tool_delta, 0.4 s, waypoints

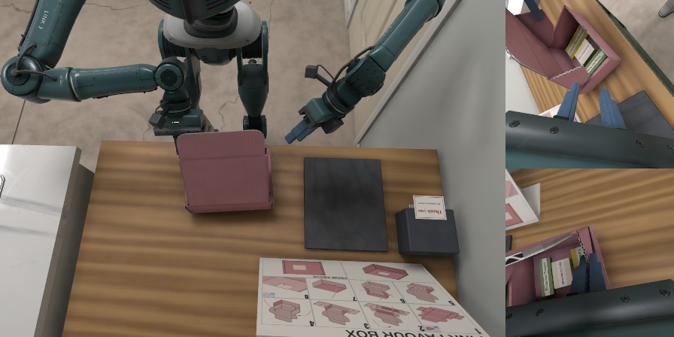R -187 772 288, 3 74 -67, -100 6 1, 2. L 84 730 326, -58 77 -26, 65 64 41, 31. Base. Camera 920, -2 95 32, 100 3 0

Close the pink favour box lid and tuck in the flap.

R499500501500499500502 L496477489538551454504 B500500500
